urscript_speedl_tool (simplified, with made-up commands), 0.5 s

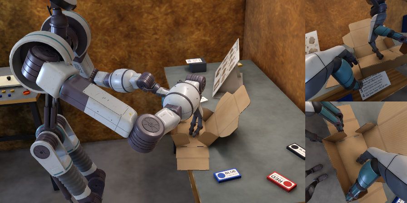R 100 882 1346, -56 76 -34, 65 65 38, 119, tips 21 -14 152, 30 126 155, 6 128 154. L 73 895 1529, 25 91 -33, -96 27 3, 65, tips 21 -15 153, 30 -101 155, 6 -101 154. Base. Camera 946, -3 47 88, 100 7 0

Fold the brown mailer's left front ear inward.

right: speedl(in_tool([0.000, 0.000, 0.000, 0.00, 0.00, 0.00]), a=5)
right: rq_move(0)
right: set_thumb([0.000, 0.000, 0.000])
right: set_index([0.000, 0.008, -0.003])
right: set_middle([0.000, 0.002, 0.000])
left: speedl(in_tool([0.085, -0.011, 0.012, -0.38, -0.01, -0.07]), a=5)
left: rq_move(174)
left: set_thumb([0.000, -0.030, 0.000])
left: set_index([-0.001, 0.033, 0.000])
left: set_middle([0.000, 0.031, 0.000])
set_base([0.000, 0.000, 0.000])
